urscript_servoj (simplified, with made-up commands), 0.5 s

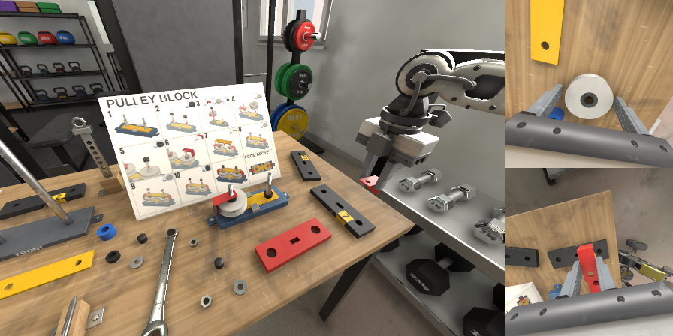R joints 111 56 -100 102 -77 95 -69, 438 -266 123, 0 0 -100, -91 -42 0, 25. L joints 92 126 -94 131 87 -89 -60, 179 470 19, 0 0 -100, -91 -42 0, 90. Torso joints 229. Base. Head 0 36. Camera 128 0 378, 81 0 -58, -1 -100 0
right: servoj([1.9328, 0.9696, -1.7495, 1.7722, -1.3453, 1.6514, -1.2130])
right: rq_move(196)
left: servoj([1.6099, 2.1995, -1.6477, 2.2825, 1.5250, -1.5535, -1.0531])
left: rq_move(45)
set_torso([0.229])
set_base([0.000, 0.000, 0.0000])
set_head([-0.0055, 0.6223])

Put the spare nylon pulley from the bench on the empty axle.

right: rq_move(253)
left: servoj([1.6028, 2.1983, -1.6690, 2.2818, 1.5090, -1.5300, -1.0515])
left: rq_move(138)
set_base([0.000, 0.000, 0.0001])
set_head([-0.0039, 0.6212])
